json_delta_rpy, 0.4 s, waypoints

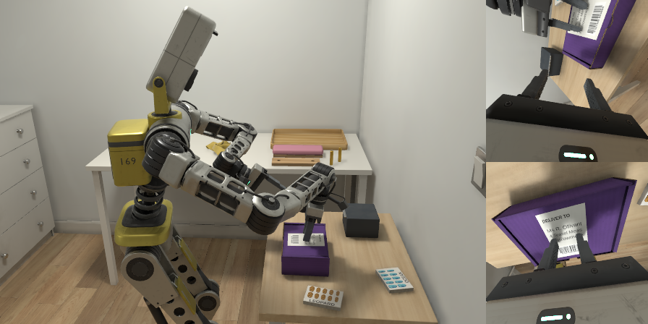R 459 -112 844, -20 4 -98, -21 -98 0, 35. L 381 15 918, 80 -16 -58, -57 12 -82, 70. Base. Camera 176 -1287 1543, 7 93 -35, 100 -9 -3

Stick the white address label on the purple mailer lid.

{"right": {"position": {"x": -31.4, "y": 6.6, "z": 5.8}, "rotation": {"roll": 0.1, "pitch": 0.0, "yaw": 0.0}}, "left": {"position": {"x": -0.3, "y": -0.4, "z": 0.5}, "rotation": {"roll": 0.0, "pitch": -0.1, "yaw": 0.0}}}
